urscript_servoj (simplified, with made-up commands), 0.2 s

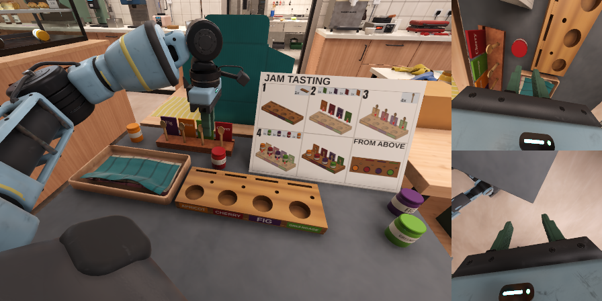R joints -7 104 65 133 113 -98 -9, 358 -330 164, 1 0 -100, 91 -41 1, 60. L joints 134 61 -81 98 97 -106 -24, 518 369 155, 0 0 -100, -88 -47 0, 23. Torso joints 285. Base. Head 40 38. Camera 217 56 418, 60 51 -62, 64 -77 0
right: servoj([-0.1213, 1.8231, 1.1407, 2.3186, 1.9740, -1.7149, -0.1577])
right: rq_move(116)
left: servoj([2.3399, 1.0595, -1.4221, 1.7063, 1.6931, -1.8514, -0.4111])
left: rq_move(202)
set_torso([0.285])
set_base([0.000, 0.000, 0.0000])
set_head([0.6991, 0.6632])

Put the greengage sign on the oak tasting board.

right: servoj([-0.1222, 1.8231, 1.1409, 2.3183, 1.9739, -1.7150, -0.1578])
left: servoj([2.3266, 1.0390, -1.4238, 1.5755, 1.6559, -1.8563, -0.5107])
left: rq_move(206)
